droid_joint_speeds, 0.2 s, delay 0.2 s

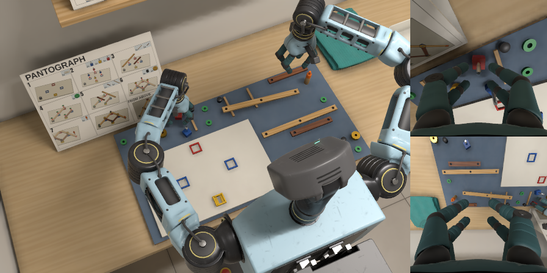R joints 126 45 -109 90 -65 97 133, 490 -227 1123, 0 0 -100, 0 100 0, 32, tips 19 -24 131, 19 24 131, -19 24 131, -19 -24 131. L joints 87 16 -103 56 -85 77 -74, 589 121 867, -1 1 -100, -40 -92 0, 32, tips 19 24 131, 19 -24 131, -19 -24 131, -19 25 131. Torso joints 691. Base. Camera -139 309 2242, 41 -16 -90, -39 -92 -1

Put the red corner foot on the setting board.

[0.00, 0.00, 0.00, 0.00, 0.00, 0.00, 0.00, 0.71, 0.000, 0.000, 0.000, 0.000, 0.000, 0.000, 0.000, 0.000, 0.000, 0.000, 0.000, 0.000, -0.01, -0.01, 0.00, -0.01, 0.00, 0.00, -0.01, 0.71, 0.000, 0.000, 0.000, 0.000, 0.000, 0.000, 0.000, 0.000, 0.000, 0.000, 0.000, 0.000, 0.000, 0.000, 0.000, 0.00]
